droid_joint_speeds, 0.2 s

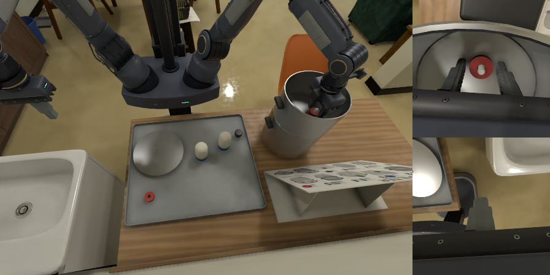R joints -40 7 -48 94 -15 79 -5, 399 -319 290, 0 0 -100, 0 -100 0, 0. L joints 20 19 -20 84 -18 62 -117, 394 541 187, -2 14 -99, 100 8 -1, 46. Torso joints 518. Base. Camera 784 89 735, -50 6 -86, 11 99 1

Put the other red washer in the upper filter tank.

[0.00, 0.00, 0.00, 0.00, 0.00, 0.00, 0.00, 1.00, -0.08, -0.12, 0.02, -0.14, -0.03, 0.28, 0.00, 0.58, 0.000, 0.000, 0.000, 0.00]
